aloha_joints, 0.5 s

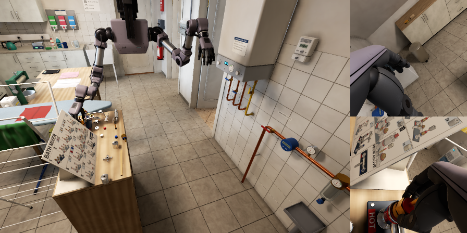R joints 3 18 93 -2 -64 34, 494 -428 108, 0 1 -100, 87 -50 0, 25, tips 14 25 124, 22 64 125, 5 65 125, -12 42 57, -28 39 52. L joints 57 26 95 27 -115 3, 592 425 530, 0 0 -100, -100 0 0, 96, tips 15 12 123, 26 -105 124, 5 -106 125, -16 -106 122, -40 -102 103. Torso joints 765. Base. Camera 1602 -21 831, -80 22 -57, 25 97 3
[0.994, 0.461, 1.661, 0.477, -1.999, 0.044, 1.00, 0.015, 0.012, 0.123, 0.026, -0.105, 0.124, 0.005, -0.106, 0.125, -0.016, -0.106, 0.122, -0.040, -0.102, 0.103, 0.049, 0.309, 1.623, -0.034, -1.118, 0.601, 0.26, 0.014, 0.025, 0.124, 0.022, 0.064, 0.125, 0.005, 0.065, 0.125, -0.012, 0.042, 0.057, -0.028, 0.039, 0.052, 0.765, 0.000, 0.000, 0.000]

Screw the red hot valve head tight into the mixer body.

[0.995, 0.461, 1.660, 0.477, -1.999, 0.044, 1.00, 0.015, 0.012, 0.123, 0.026, -0.105, 0.124, 0.005, -0.106, 0.125, -0.016, -0.106, 0.122, -0.040, -0.102, 0.103, 0.252, 0.134, 1.358, -0.500, -1.467, 1.359, 0.11, 0.016, 0.041, 0.120, 0.021, 0.057, 0.123, 0.005, 0.056, 0.122, -0.012, 0.042, 0.056, -0.027, 0.039, 0.051, 0.765, 0.000, 0.000, 0.000]
